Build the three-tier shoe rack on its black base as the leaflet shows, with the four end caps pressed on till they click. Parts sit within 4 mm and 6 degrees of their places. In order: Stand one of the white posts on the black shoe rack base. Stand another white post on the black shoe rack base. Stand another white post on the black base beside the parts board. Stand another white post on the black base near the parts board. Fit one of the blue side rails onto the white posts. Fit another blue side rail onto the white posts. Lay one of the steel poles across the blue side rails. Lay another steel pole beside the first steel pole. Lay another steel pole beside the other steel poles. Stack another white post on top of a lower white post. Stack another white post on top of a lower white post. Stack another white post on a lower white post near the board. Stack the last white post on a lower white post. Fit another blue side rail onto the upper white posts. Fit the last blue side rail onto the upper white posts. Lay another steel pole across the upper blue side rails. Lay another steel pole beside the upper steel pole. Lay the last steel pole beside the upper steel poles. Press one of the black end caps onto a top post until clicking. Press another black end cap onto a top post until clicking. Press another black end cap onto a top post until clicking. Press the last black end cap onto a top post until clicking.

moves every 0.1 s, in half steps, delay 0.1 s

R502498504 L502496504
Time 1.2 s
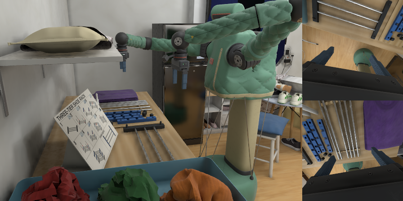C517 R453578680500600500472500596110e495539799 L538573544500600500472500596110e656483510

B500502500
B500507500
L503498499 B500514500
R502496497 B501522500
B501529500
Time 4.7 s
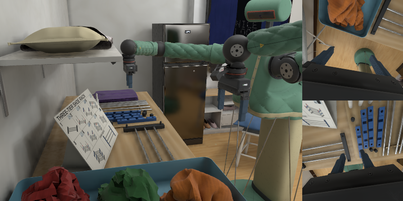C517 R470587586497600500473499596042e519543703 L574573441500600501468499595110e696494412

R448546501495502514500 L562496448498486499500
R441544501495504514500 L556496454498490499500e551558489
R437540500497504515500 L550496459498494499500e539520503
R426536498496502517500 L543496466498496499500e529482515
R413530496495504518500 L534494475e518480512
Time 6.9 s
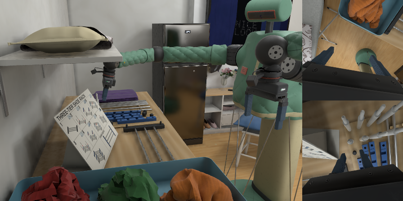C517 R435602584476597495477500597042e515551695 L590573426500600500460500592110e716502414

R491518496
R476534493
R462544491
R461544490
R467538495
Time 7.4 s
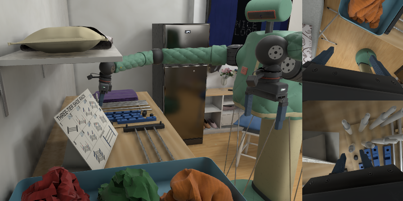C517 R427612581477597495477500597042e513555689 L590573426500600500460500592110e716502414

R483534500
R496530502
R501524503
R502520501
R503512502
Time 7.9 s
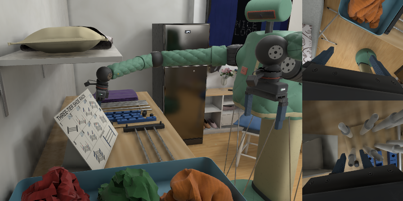C517 R425620581476597495477500597042e513558687 L590573426500600500460500592110e716502414

hold
R501498503
R501496503500502500460
R502496504500502500460
R502496504500500500460
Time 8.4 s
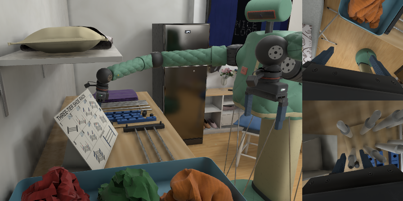C517 R425621581476597495478500597041e513559686 L590573426500600500460500592110e716502414

R501498503500498500470
hold
hold
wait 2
R502486501
R503474502
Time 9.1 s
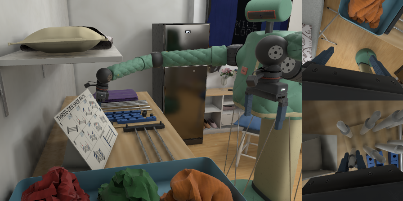C517 R425621581476597495477500597020e513559686 L590573426500600500460500592110e716502414

R505458503
R512450501
R529444493
R552444485e498474499
R572450472
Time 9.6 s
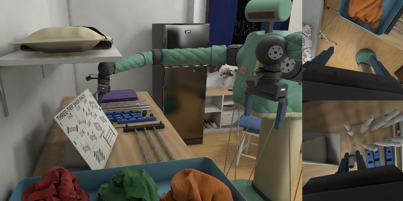C517 R431608579476597495477500597020e513553689 L590573426500600500460500592110e716502414

R585458461
R588468449
R585476440
R579486428
R572492416
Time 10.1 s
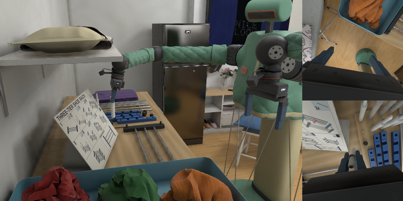C517 R453600564476597495477500597020e512549685 L590573426500600500460500592110e716502413

R564496410
R556498408
R552502407498500499500
R549504407
R550504406
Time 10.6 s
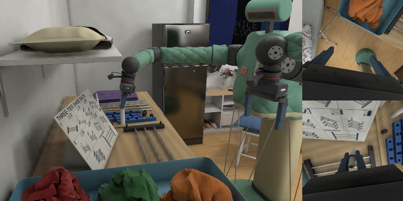C517 R467601541477597495477500597020e509549669 L590573426500600500460500592110e716502414

R550504403
R548506402
R548506402
R546504405
R547504404
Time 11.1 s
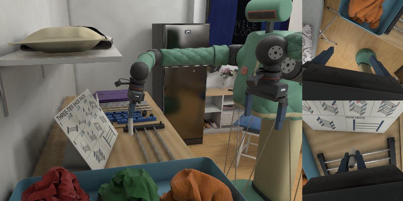C517 R479603514477597495477500597020e508550645 L590573426500600500460500592110e716501414

R547506404
R547506406
R548504405
R547504404
R542504415
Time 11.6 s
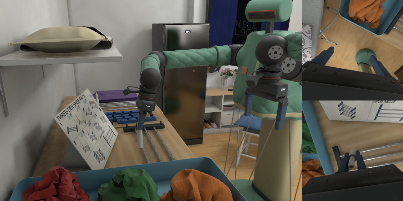C517 R491606487477597495477500597020e512551619 L590573426500600500460500592110e716501414

R537502428
R523500455
R515498474
R507496490
R502496497
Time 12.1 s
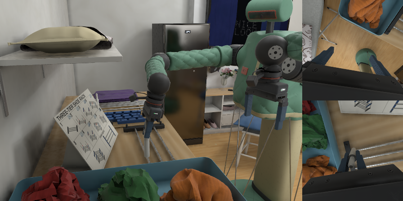C517 R498607472477597495477500597020e517551603 L590573426500600500460500592110e715501414

hold
hold
hold
R502496504
hold
hold
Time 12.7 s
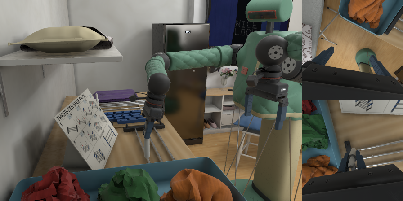C517 R498607471477597494477500597020e517551602 L590573426500600500460500592110e715501414

hold
hold
R497498493
R491498484
R486502471502502501500
R482506463
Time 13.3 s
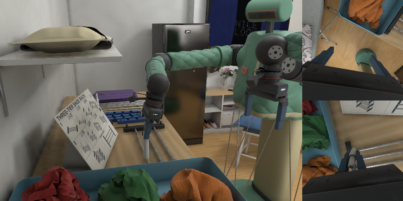C517 R497607470477597495477500597020e518551600 L590573426500600500460500592110e715501414

R484512467
R486518478
R493520493
R498520499
R501520503
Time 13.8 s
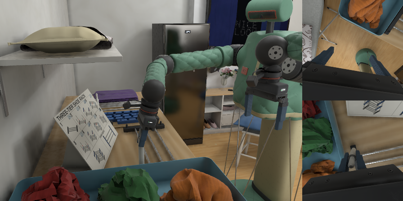C517 R493612462477597496478499598020e522553591 L590573426500600500460500592110e715501414

R502520504 L503496502
R502516504
R501512503
hold
hold
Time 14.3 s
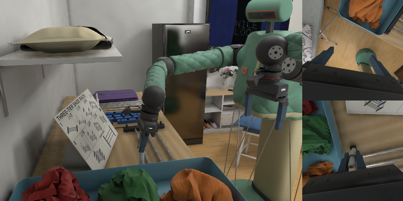C517 R493617462476597495478499598020e523556591 L590573426500600500460500592110e715501414

hold
R501500503500500500522
hold
hold
hold
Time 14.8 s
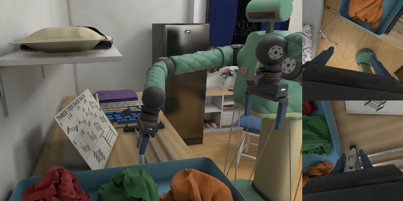C517 R492618462476597495478499597042e523556591 L590573426500600500460500592110e715501414

hold
hold
hold
hold
R502486504
R501472503
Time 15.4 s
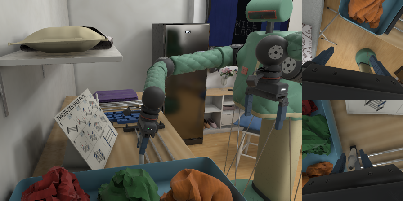C517 R492618462476597495478499597042e523556591 L590573426500600500460500592110e715501414

R488460499
R475454497
R458450505
R445454516
R440460539
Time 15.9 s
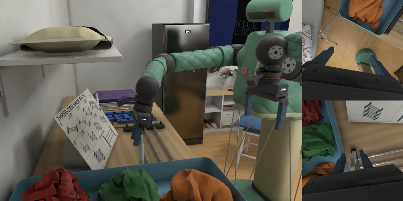C517 R483606463476597495478499597042e523550590 L590573426500600500460500592110e715501414

R443468563
R447478585e475508558
R451486600
R458492604
R461494607
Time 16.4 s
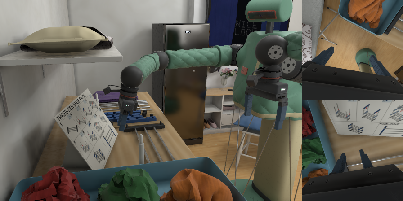C517 R470601482476597495478500597042e516549606 L590573426500600500460500592110e716501414

R465496604
R465498607
R465498607
R467500608
R467500608
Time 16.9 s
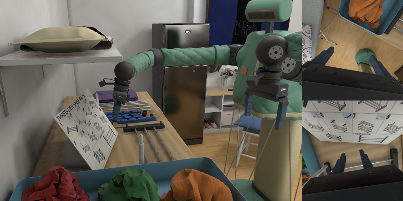C517 R460601514476597495478499597042e509548639 L590573426500600500460500592110e716501414

R465500607
R465500607500498500500
R466500610
R467500608
R467498608
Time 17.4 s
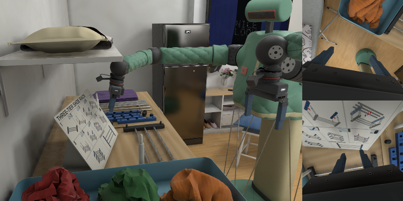C517 R450602543476597495477500597042e509549665 L590573426500600500460500592110e716501414

R467498608
R464498609
R466498606
R465498607
R464496609
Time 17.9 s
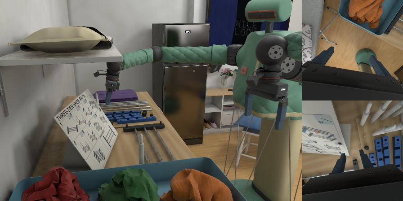C517 R442602569476597495477500597042e512550683 L590573426500600500460500592110e716502414

R464496606
R468496597
R472498580
R480496557
R489496534
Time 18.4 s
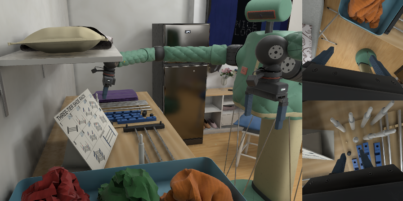C517 R433602594476597495477500597042e517550701 L590573426500600500460500592110e716502414

R496498517
R497498508
hold
hold
hold
R497506501
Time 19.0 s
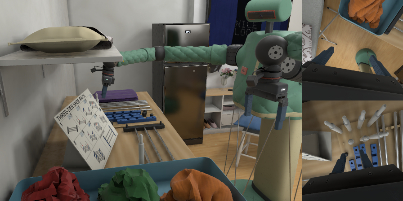C517 R432602597476597495477499597042e518550703 L590573426500600500460500592110e716502414

R489518498
R476536493
R462546491
R461546493497500501500
R467538495
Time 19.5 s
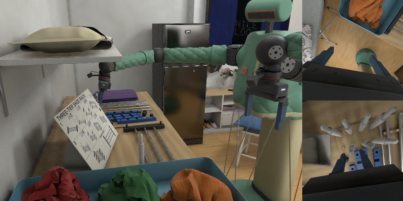C517 R425611595477597495477500597042e517554699 L590573426500600500460500592110e716502414

R482534502
R494530501
R502526501
R502520501
R502512501
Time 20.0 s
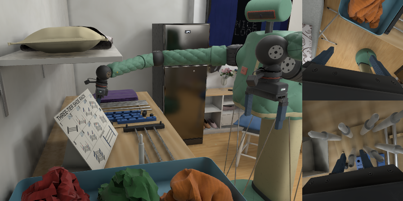C517 R421620594476597494477501597042e516558695 L590573426500600500460500592110e716502414

hold
hold
R502496504500500500460
R502496504500500500460
R501496503500500500460
R501496503500500500478
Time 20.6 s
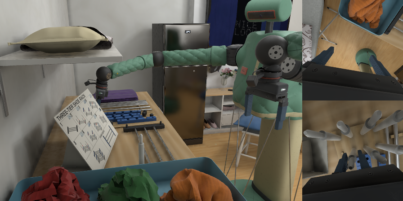C517 R421621594476597494477500597021e516559695 L590573426500600500460500592110e716502414

hold
hold
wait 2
R502488501
R502476501
R504460501
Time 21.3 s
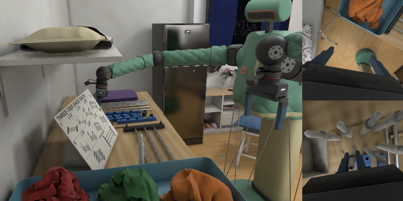C517 R421620594476597494477500597020e516558695 L590573426500600500460500592110e716502414

R508452498
R522452486
R539456471
R561464454
R576472443
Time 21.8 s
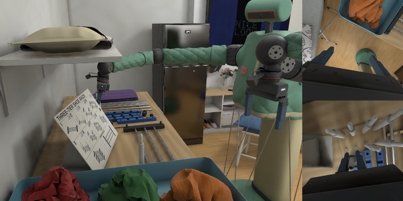C517 R426610591476597494477500597020e516554696 L590573426500600500460500592110e716502414

R582482437
R582488437
R583492436
R584494434e488494460
R584496434e487496455
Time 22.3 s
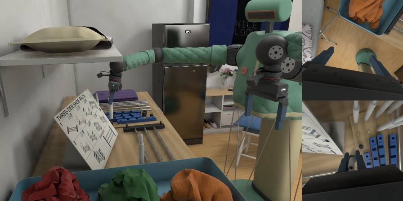C517 R449605572476597494477500597020e514552690 L590573426500600500460500592110e716502414

R582496433
R580500433
R582500430
R581498432
R580498433
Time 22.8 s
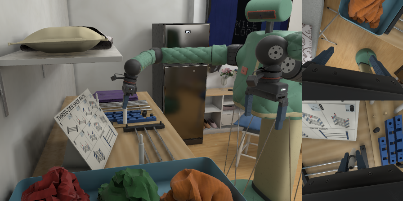C517 R469605554476597494477500597020e511552681 L590573426500600500460500592110e716501414

R581498432
R581500432
R579500431
R582500430
R581498432
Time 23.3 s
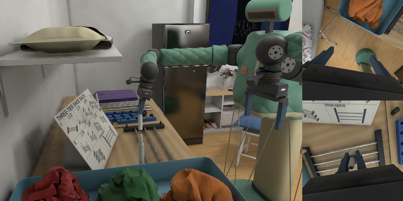C517 R490606534476597494477500597020e509552664 L590573426500600500460500592110e716501414

R582498430
R582498430
R581498432
R582498430
R580498429
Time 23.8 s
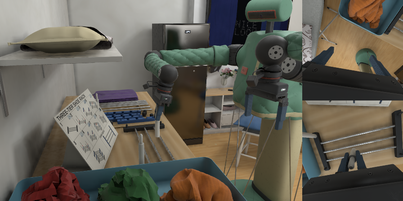C517 R514606513476597494477500597020e509553639 L590573426500600500460500592110e716501414

R579500431
R580500433
R580498433
R576496436
R570498441
